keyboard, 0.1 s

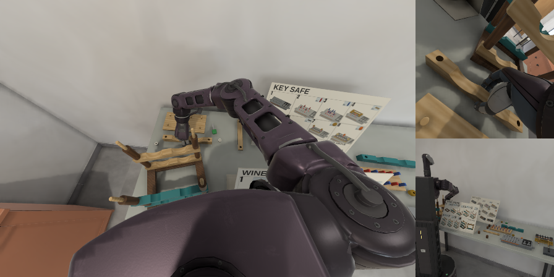R -102 619 315, 1 99 12, -8 12 -99, 29, tips 13 20 104, 20 61 105, 5 61 105, -8 33 55, -18 33 50. Base. Camera 643, 0 89 45, 100 0 0

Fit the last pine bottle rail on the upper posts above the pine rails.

> d1 f2 x7 thumb 0 2 0 index 0 -2 0
